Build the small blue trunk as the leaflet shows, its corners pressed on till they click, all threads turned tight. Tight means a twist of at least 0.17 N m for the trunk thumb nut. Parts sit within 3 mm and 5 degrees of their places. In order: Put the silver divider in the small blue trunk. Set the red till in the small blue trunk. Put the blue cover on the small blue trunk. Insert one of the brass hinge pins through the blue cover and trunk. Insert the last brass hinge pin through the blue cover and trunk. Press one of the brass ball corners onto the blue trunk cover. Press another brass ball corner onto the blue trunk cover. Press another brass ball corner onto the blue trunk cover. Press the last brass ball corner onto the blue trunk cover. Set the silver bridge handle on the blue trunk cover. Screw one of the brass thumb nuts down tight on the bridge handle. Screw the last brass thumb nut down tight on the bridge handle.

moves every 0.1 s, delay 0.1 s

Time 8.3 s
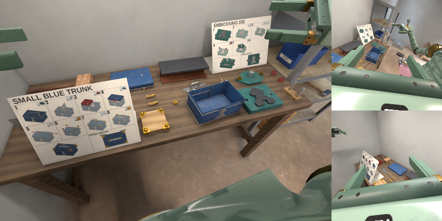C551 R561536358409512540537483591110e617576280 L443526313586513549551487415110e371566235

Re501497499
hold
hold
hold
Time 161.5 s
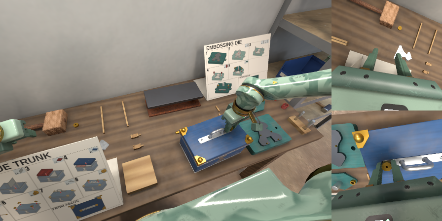C551 R566636340500600500411500454024e615539308 L387605318479587545590499544044e365529235

hold
R500500500500525500500
R500500500500549500500
R500500500501558500500e501501499
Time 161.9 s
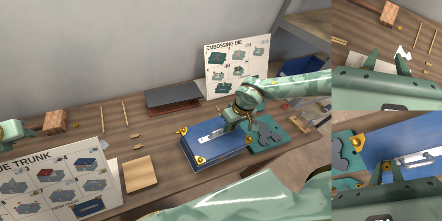C551 R566636340501600500403501478024e615540308 L387605318479587545590499544044e365529235

R500500500501558500500
R500500500500558500500
R500500500500558501500
R500500500501559500500
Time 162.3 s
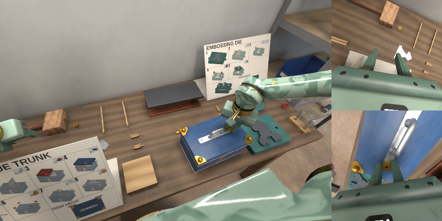C551 R566636340501600500420501560024e615541307 L387605317479587545590499544044e365529235

R500500500501558500500
R500500500501558500500
R500500500501558501500e501499499
R500500500501558501500
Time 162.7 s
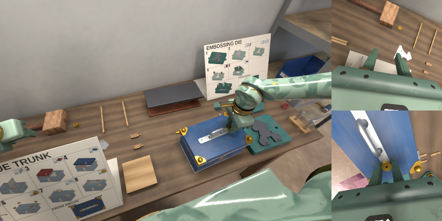C551 R566636340501600499494501600023e616543306 L387605317479587545590499544044e365529235

R500500500501559500500
R500500500501558500500
R500500500501558500500
R500500500501558500500
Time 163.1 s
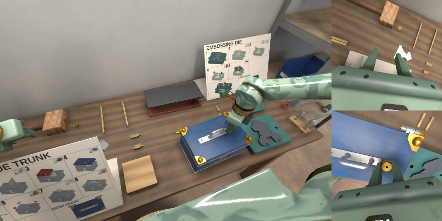C551 R566636340500600500573500569023e616543305 L387605317479587545590499544044e365529235

R500500500500558500500
R500500499500558500500
R500500499500558500500
R500500499500558500500e500500500
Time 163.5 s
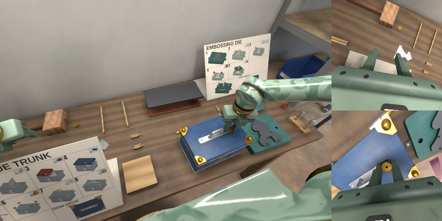C551 R566636340500600500599500488023e617545304 L387605317479587545590499544044e365529235

R500501499500558500500
R500501500500559500500
R500501500500558500500
R500501500500558500500
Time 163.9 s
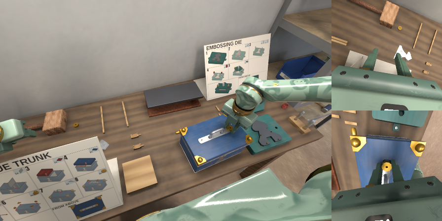C551 R566636340501600500555499416023e617545304 L387605318479587545590499544044e365529235

R500501500501558500500
R500501500501558500500
R500501500500554500510
R500501500500534500509e500499501
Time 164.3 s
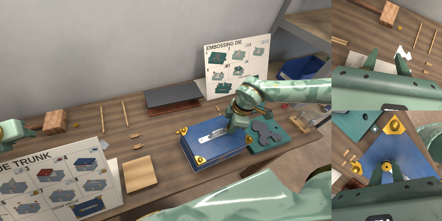C551 R566636340501600500472500404024e617547303 L387605318479587545590499544044e365529235

hold
R500499500501502500500
R500499499500496500500
R500500499500476500500
